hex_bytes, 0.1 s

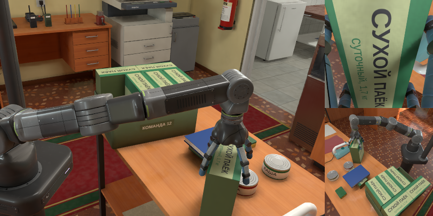R 230 581 739, 7 100 -2, 45 -5 -89, 150, tips 0 -86 146, 86 0 146, 0 86 146, -86 0 146. Camera 796, 3 48 88, 100 -6 0

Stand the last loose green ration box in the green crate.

8067FC80A80080080000F800800800800800800800800800800800800
